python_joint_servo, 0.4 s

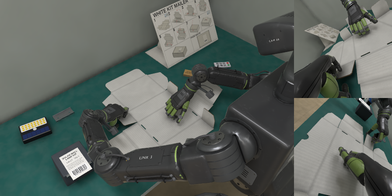R joints 31 30 -46 102 56 -76 -29, 411 -88 6, -3 -14 -99, 25 96 -15, 0, tips 64 96 80, 23 81 105, 5 83 110, -13 78 106, -31 68 91. L joints 55 35 -69 56 123 -54 -84, 555 151 10, 7 -29 -96, -21 93 -29, 22, tips 17 -21 106, 17 -72 108, 6 -44 74, -10 -40 66, -21 -39 60. Torso joints 428. Base. Camera -130 599 989, 53 -46 -71, -66 -75 0
right.servo_j([0.541, 0.525, -0.809, 1.775, 0.983, -1.324, -0.513])
right.gripper.move(0.000)
right.move_thumb(0.064, 0.096, 0.080)
right.move_index(0.023, 0.081, 0.105)
right.move_middle(0.005, 0.083, 0.110)
right.move_ring(-0.013, 0.078, 0.106)
right.move_little(-0.031, 0.068, 0.091)
left.servo_j([0.953, 0.603, -1.204, 0.980, 2.149, -0.951, -1.475])
left.gripper.move(0.022)
left.move_thumb(0.017, -0.021, 0.106)
left.move_index(0.017, -0.072, 0.108)
left.move_middle(0.006, -0.044, 0.074)
left.move_ring(-0.010, -0.040, 0.066)
left.move_little(-0.021, -0.039, 0.060)
torso.move(0.428)
base.move(0.000, 0.000, 0.000)

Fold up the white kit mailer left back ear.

right.servo_j([0.547, 0.510, -0.828, 1.744, 0.968, -1.339, -0.508])
right.move_middle(0.004, 0.100, 0.116)
right.move_little(-0.032, 0.068, 0.091)
left.servo_j([0.966, 0.598, -1.215, 1.027, 2.123, -0.923, -1.416])
left.move_thumb(0.017, -0.022, 0.106)
left.move_middle(0.006, -0.044, 0.073)
left.move_little(-0.021, -0.039, 0.059)
base.move(0.000, 0.000, -0.001)
